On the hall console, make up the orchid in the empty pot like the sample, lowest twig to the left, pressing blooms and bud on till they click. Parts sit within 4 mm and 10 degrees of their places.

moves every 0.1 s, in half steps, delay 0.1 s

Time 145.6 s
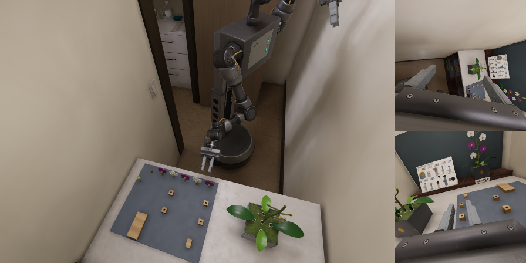C553 R496729352474514404404503527027e565730454 L634593444517577438442457431110e637554549

R400534555e407536538
R400532555e406528536
R398532554500502500500
R398532554
R400532555500502503500
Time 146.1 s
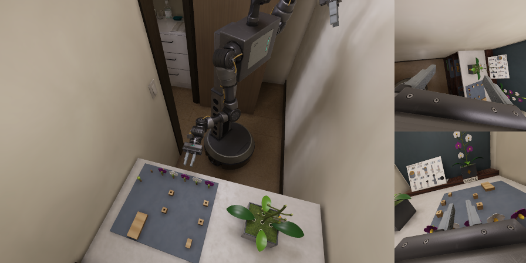C553 R471737366473514405404502528027e542738463 L634593444517577438442457431110e637554549

R398534556e413508534
R401534554
R403534548500502500500
R412538542
R429544528501502501500
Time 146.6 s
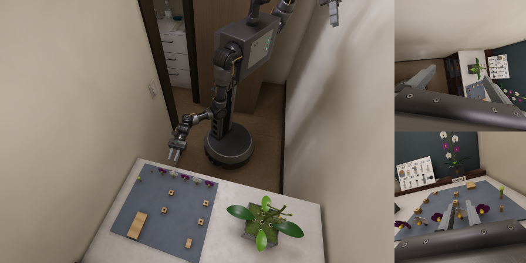C553 R444746379471514405404501529027e517740474 L634593444517577438442457431110e637555549

R448544510
R470542492
R485534481
R493522481
R496510486
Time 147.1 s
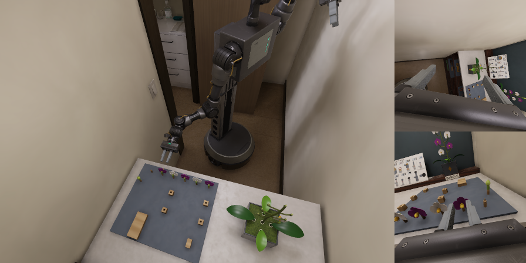C553 R434755380471514405404500529027e509738473 L634593444517577438442457431110e637555549

R500504494
hold
hold
hold
hold
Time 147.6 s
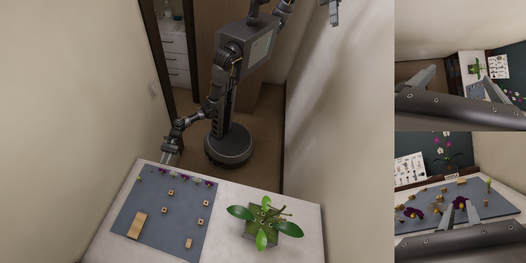C553 R433757378471514405404500530027e508738472 L634593444517577438442457431110e637555549

R498504493
R495508488
R493512481500498500500e485494478
R492514476e480494477
R493512475500498500500
R495508479500498500500
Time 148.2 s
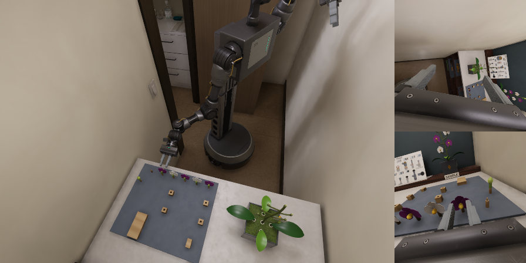C553 R432759375471514405404500529027e506737469 L634593444517577438442457431110e637554549

R495504485
R495502488
R497500489
R500500492
hold
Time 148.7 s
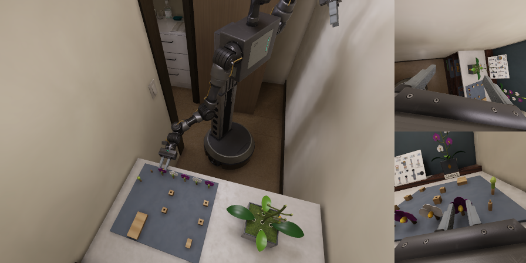C553 R431760371472514405404500528027e503736466 L634593444517577438442457431110e637555549

hold
hold
R500502500500500500473
hold
hold
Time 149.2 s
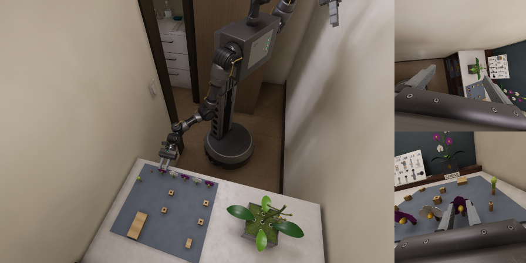C553 R431760370472514405404500528027e503736466 L634593444517577438442457431110e637555549

hold
hold
hold
R500498500
R499494499
R500486500
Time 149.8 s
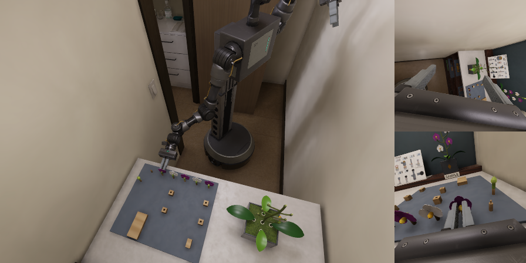C553 R431760370472514405404500528010e503736466 L634593444517577438442457431110e637555549

R500474500
R501460501
R503446503
R510434501e517504496
R521430495e523504489
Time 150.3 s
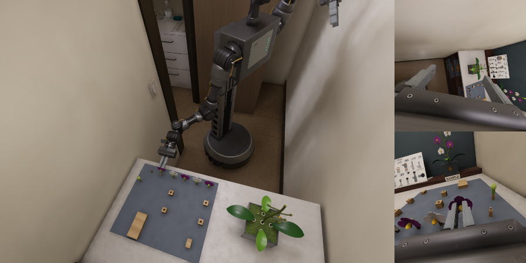C553 R431751370472514405404500528011e505737466 L634593444517577438442457430110e637555549

R539434484499498499500e533506484
R561446471e546508479
R579456460499496501500e560508476
R592464451499496501500e569504471
R598466448499496501500e573502469
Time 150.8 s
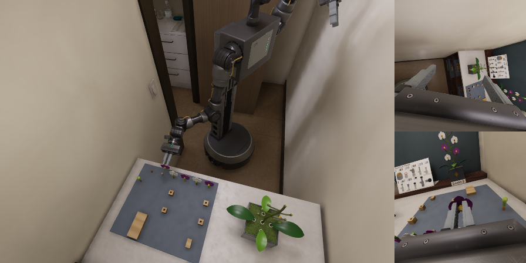C553 R442739366474514405404500527011e514738462 L634593444517577438442457431110e637555549

R601468448497496500500e578498467
R599468449497494500500e578494467
R601468448
R599470446499496501500
R598470448499496501500
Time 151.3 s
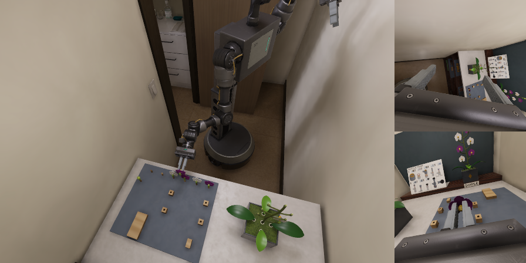C553 R469730351477512403403500523011e537736453 L634593444517577438442457431110e637554549

R599470449
R599468449499496499500e582474466
R598468448499496499500e583470464
R598468448499496501500e579466469
R598468448499496501500e578462473
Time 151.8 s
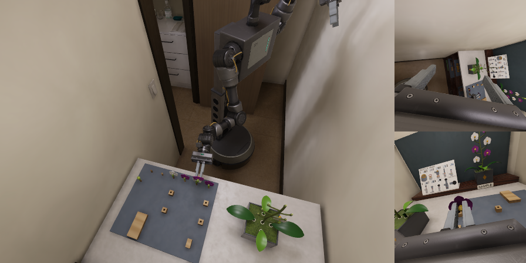C553 R491723340480511403402500520011e553732447 L634593444517577438442457431110e637555549

R601470448500496500500e575458476
R594470452499496499500e568460478
R585474456500496500500e560462481
R568478467e545470486
R545486476500498500500e529478491
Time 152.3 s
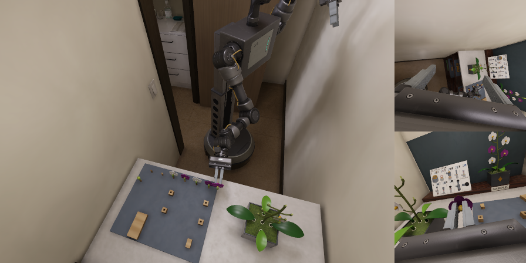C553 R515716328484510402401500516011e570722441 L634593444517577438442457431110e637555549

R525492487
hold
hold
hold
hold
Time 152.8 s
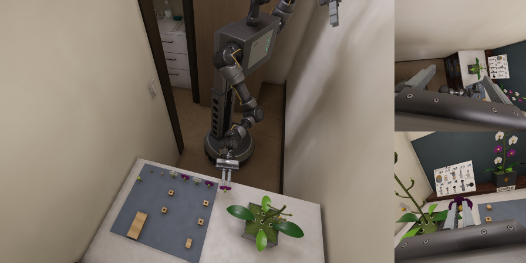C553 R521714324485510402401500516011e575719440 L634593444517577438442457431110e637555549

hold
R511496497
R525492493499502501500
R552484487499504501500
R571480483499508501500
R592474478497508500500e572446503
R599472473499510501500
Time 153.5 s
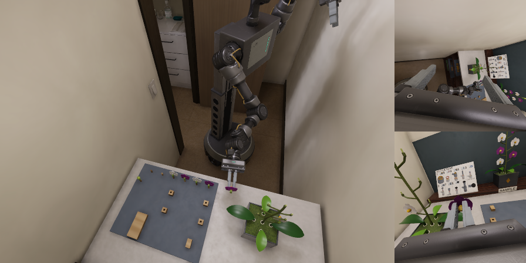C553 R530711322482510402402500518011e582715440 L634593444517577438442457431110e637555549

R597468466499510501500
R587468460501512501500
R567470450503514503500
R549474442503514503500
R528482439503510503500
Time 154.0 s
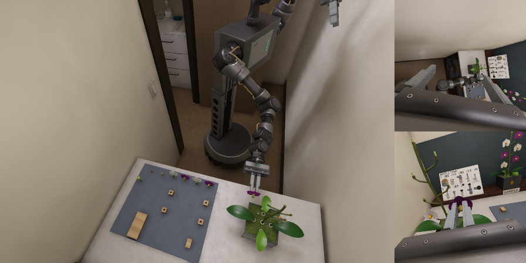C553 R553703312471509405404498529011e596698436 L634593444517577438442457431110e637555549

R512490441503506500500e489464447
R500500449503504500500e483474453
R494508462e481488464
R493516478500500500500e480502480
R497516489
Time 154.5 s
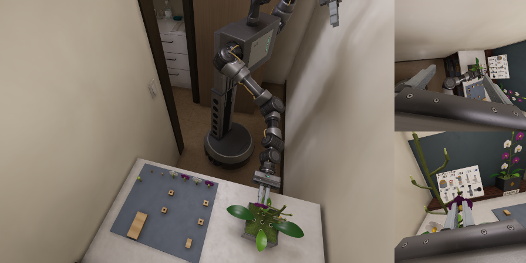C553 R555703299467510406406496533011e592693426 L634593444517577438442457431110e637555549

R500520497
R500516500
R500512500
hold
R499504501
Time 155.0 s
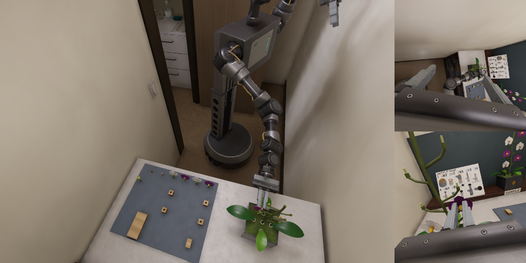C553 R555706298467510406406497533011e590694425 L634593444517577438442457431110e637554549

hold
hold
hold
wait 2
R500502500503500500500
R499504501
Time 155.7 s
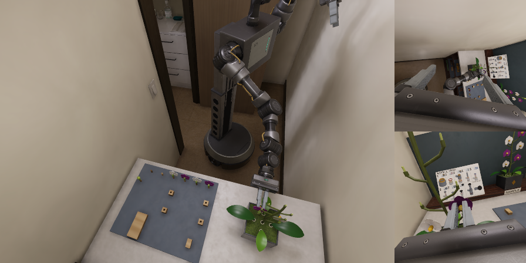C553 R555707298467510406406497533011e590695425 L634593444517577438442457431110e637554549

R499506501
R500510503
R499510501
R500508500
R500506500
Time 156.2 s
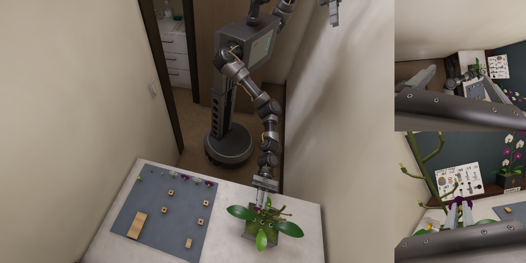C553 R554709299467511406406496533011e590695426 L634593444517577438442457431110e637554549

R503506500503500500500
hold
hold
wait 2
R501502499
R501500499
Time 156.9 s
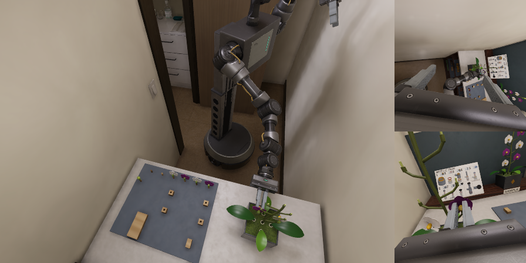C553 R554709299467511406406496533011e590695426 L634593444517577438442457431110e637554549

R501494499
R501488499
R500484500
R500488503
hold
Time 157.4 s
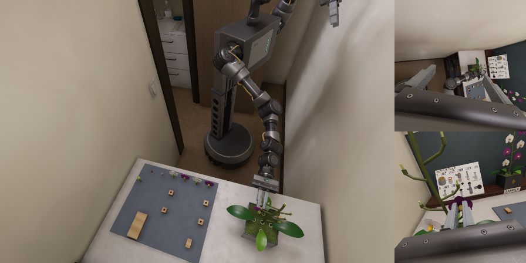C553 R555707298467512406406496533011e591694425 L634593444517577438442457430110e637554549

R500500500
R499504499
hold
R499504501
hold
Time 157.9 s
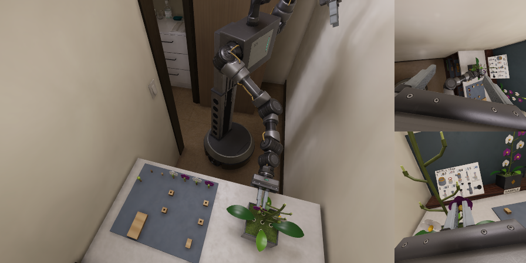C553 R555707298467512406406496533011e590694425 L634593444517577438442457431110e637554549

hold
hold
hold
R500502500
R500504500499502499500
R499506501
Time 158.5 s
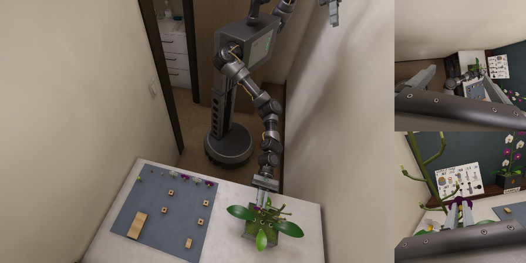C553 R555707299467512407406496533011e590694426 L634593444517577438442457431110e637554549

R499508501
R499510501501500499500
R500508500
hold
hold
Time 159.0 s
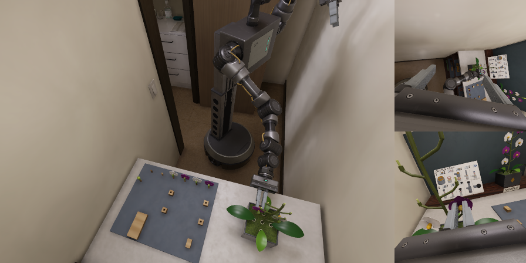C553 R554709299466512407406497534011e590695426 L634593444517577438442457431110e637554549

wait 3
R500502500
R499504501
R496506504499500499500
R495506506496500496500
R493508507494500495500
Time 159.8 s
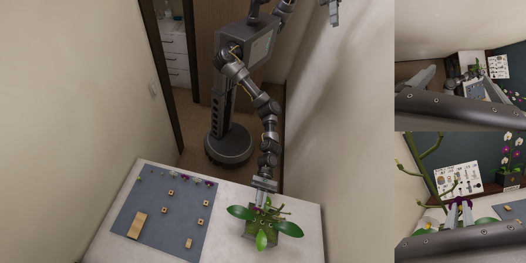C553 R554710299466512407406498534011e589696426 L634593444517577438442457431110e637554549

R493508507497500495500
R495512506501500496500
R497514503505500494500
R499520501510500495500
R500526500512500495500
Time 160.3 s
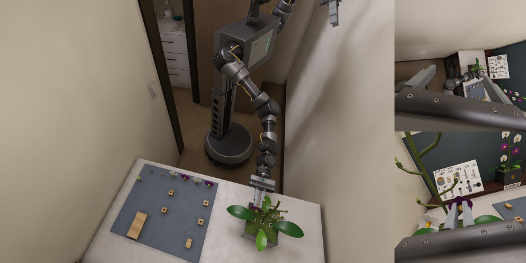C553 R553711300467512406406503534011e589697427 L634593444517577438442457431110e637554549

R500532500512500495500
R500538500514498494500
R500540500515498495500
hold
R501532499513500498500e508488497
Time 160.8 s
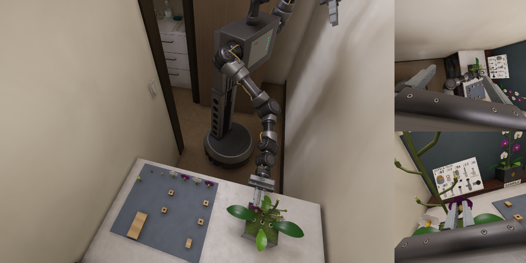C553 R552712301467514407406503533011e589696426 L634593445517577438442457431110e637554549

R503522497508500500500
R503510497507500501500
R503498497504500501500
R503494497503500503500
R501492499501500501500
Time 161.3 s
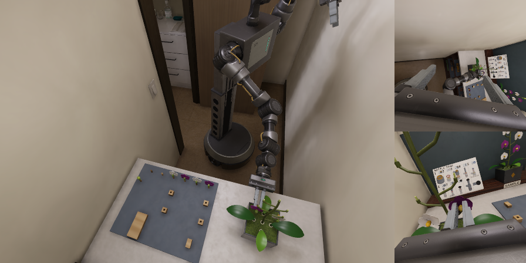C553 R553712300467514407406502534011e590695426 L634593444517577438442457431110e637555549

hold
hold
R500496503
hold
hold
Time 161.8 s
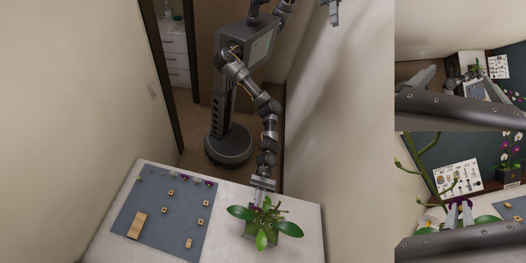C553 R553711300467514407406502534011e591695426 L634593444517577438442457431110e637554549

hold
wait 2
R501500501
R503502500504500501500
R504504501506498503500
R504504501506498503500
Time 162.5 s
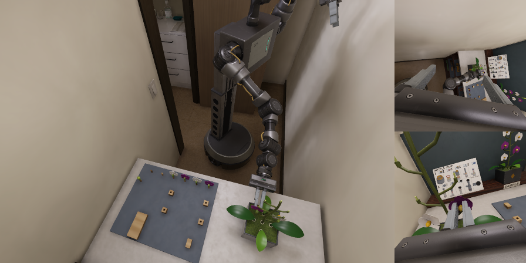C553 R553711300467515407406500534011e591695426 L634593444517577438442457431110e637554549

R504506501
R501506501
hold
R500502503503500500516
hold
hold
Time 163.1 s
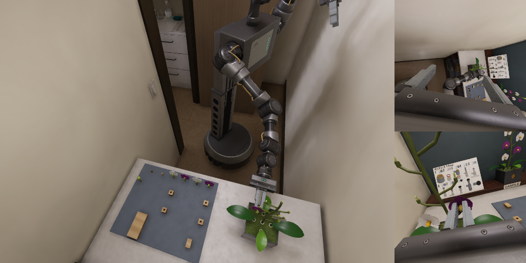C553 R554711300467515407406499533012e591695426 L634593444517577438442457431110e637554549

R500500500
hold
Re489518503
Re475536507
Re465546506
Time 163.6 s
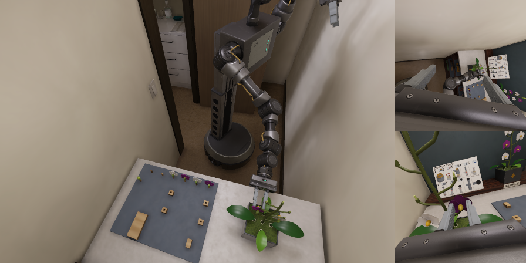C553 R554712300467516407406499533027e589698427 L634593444517577438442457431110e637555549

Re461544505
Re458544502
Re455540500
Re452538497
Re449534494
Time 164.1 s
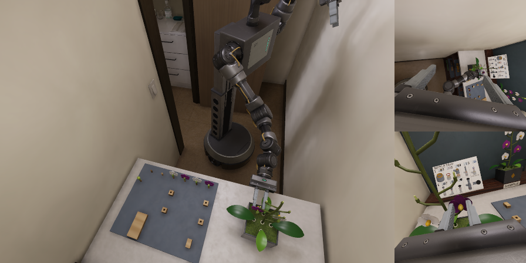C553 R554712300467516407406499533027e580706427 L634593444517577438442457431110e637555549

Re446530492
R500500503e453526493
R502498507e470518500
R505496518e488516511
R509492529500498500500e501516523
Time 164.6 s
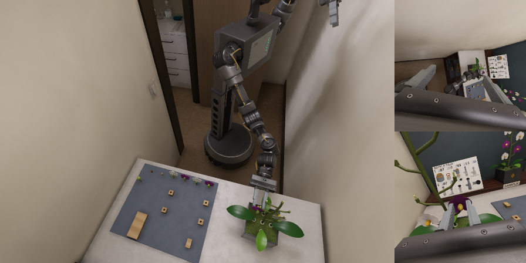C553 R554712300467516407406499533027e569713426 L634593444517577438442457431110e637555549

R508490542
R500484557499494501500
R485484565496492502500
R464490573496490502500
R446500572497492500500
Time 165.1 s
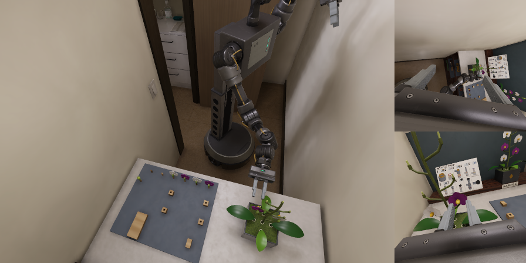C553 R554709312471515406405499530027e568720436 L634593444517577438442457430110e637555549

R433516569497494500500
R426530565
R418540564
R414542563
R413544561
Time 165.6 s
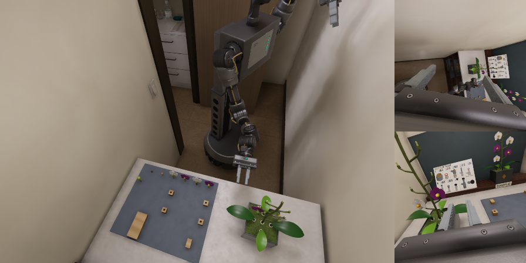C553 R538713329475514404403499525027e555733452 L634593444517577438442457431110e637555549

R413544559
R413546559
R413546559
R413546559500502500500
R413544559
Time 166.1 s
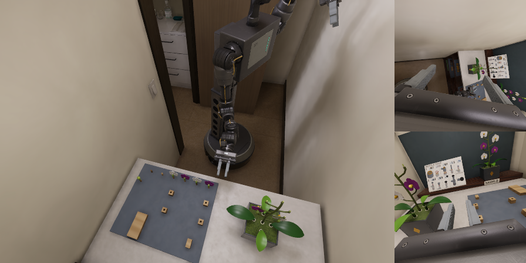C553 R516725343475514404403499526027e535740469 L634593444517577438442457431110e637555549

R413546559500502500500
R411546560500502500500
R413546559
R413548559500502500500
R413548559
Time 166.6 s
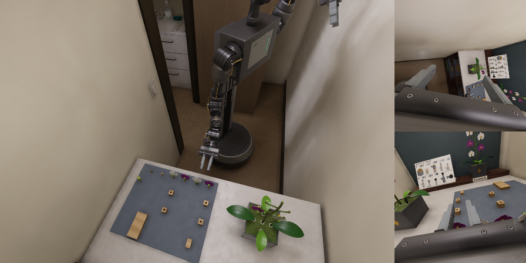C553 R495736358473514405404499527027e517740487 L634593444517577438442457431110e637555549

R414548557499504499500
R421550550
R435550536
R450550517
R465548500
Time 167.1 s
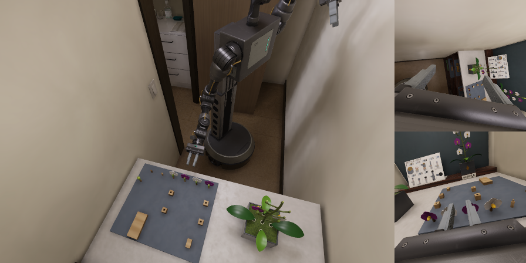C553 R473749371471513405404500529027e503735499 L634593444517577438442457431110e637555549

R481540485
R490526481
R496514483
R498506490
hold
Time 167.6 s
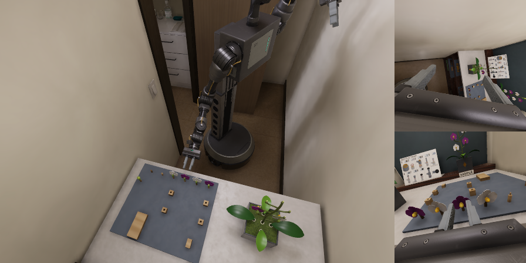C553 R469757368471513405404500529027e502735495 L634593444517577438442457431110e637555549

hold
hold
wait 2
R497504495501500499500
R495506488
R493510478503500500500
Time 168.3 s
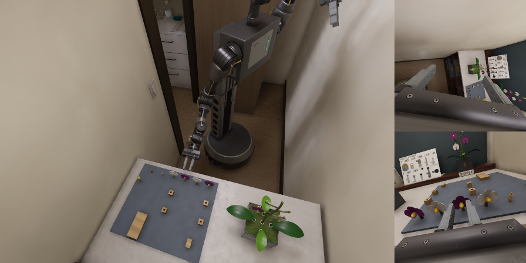C553 R469757367471514405404500529027e502736493 L634593444517577438442457431110e637555549

R493514472
R493512472
R495510479
R495504485
R495502488
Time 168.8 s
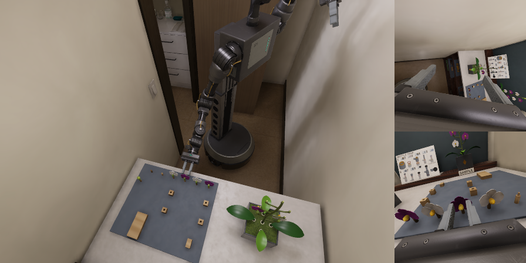C553 R467760361471515405404500529027e501736487 L634593444517577438442457431110e637555549

R495500490
R498502493
hold
hold
R499500499500500500473
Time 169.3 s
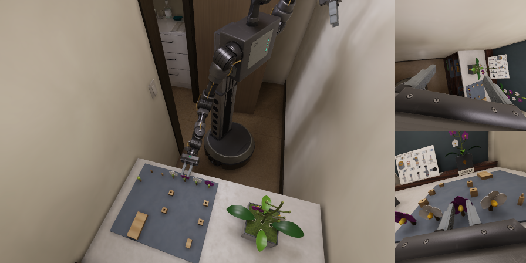C553 R467760359471514405404500529027e500736485 L634593444517577438442457431110e637555549

hold
hold
R500502500
hold
hold
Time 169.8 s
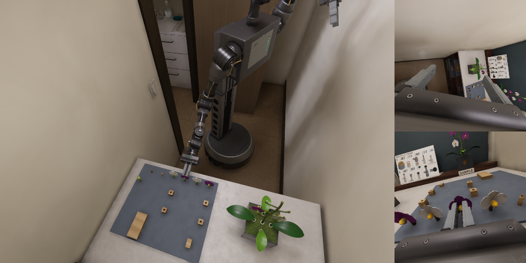C553 R467760359471514405404500529010e500736485 L634593444517577438442457431110e637555549

R500498500
R500496500
R500486500
R500474500
R501460501
R503444503
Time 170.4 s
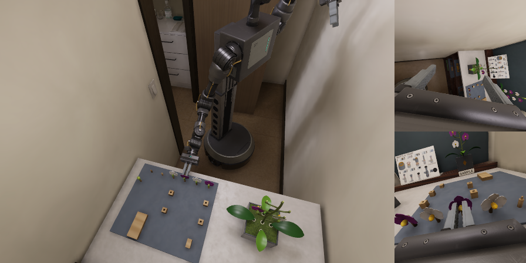C553 R467758359471515405404500529010e500736486 L634593444517577438442457431110e637555549

R510432501
R519424493500498500500
R537426480
R556430464497496500500
R574440454497494500500
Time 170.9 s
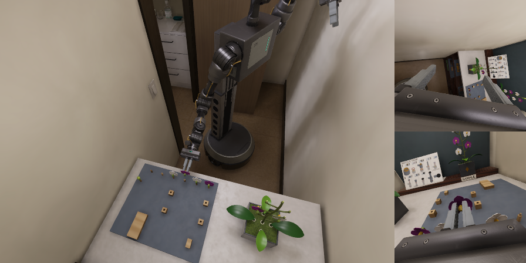C553 R472740357472515405404500528011e499736485 L634593444517577438442457431110e637555549

R583444446497494500500
R587446441499494501500
R587446441497494500500
R587446441497492500500
R589446443497492500500
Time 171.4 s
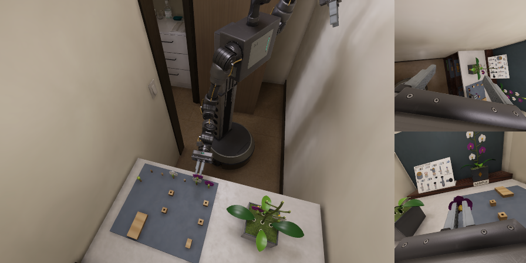C553 R492726343477512403403500523011e510738470 L634593444517577438442457431110e637555549

R586448443499492501500
R587448441497494500500
R583450446497494500500
R577454451497494500500
R559464461
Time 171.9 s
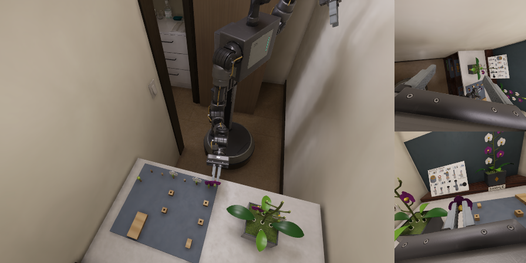C553 R513714329483510402402500518011e522737453 L634593444517577438442457431110e637555549

R541474472500496500500
R523486486
hold
hold
hold
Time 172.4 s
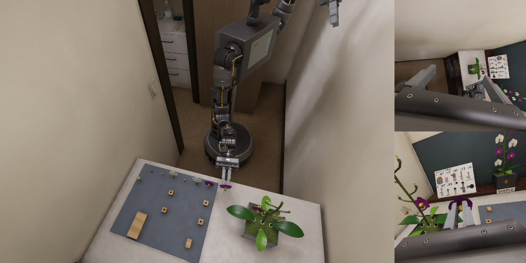C553 R521709324485510402401500515011e526736449 L634593444517577438442457431110e637555549

hold
R500498500
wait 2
R510494498500502500500
R522488496
R543478491499506501500
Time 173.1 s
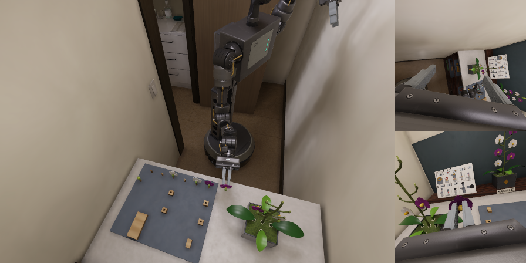C553 R523708324484510402401500516011e529735448 L634593444517577438442457431110e637555549

R559470485497508500500
R577458480497510500500
R588454477499510499500
R594452477497512500500
R593454474497512500500
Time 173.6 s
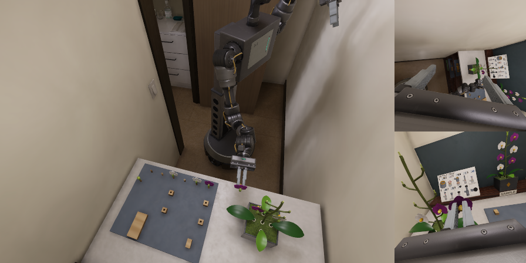C553 R541698319477508403403501524011e551729439 L634593444517577438442457430110e637555549

R589460470499510501500
R585468466500508500500
R582478463500508500500
R580482459500508500500
R578486455500508500500
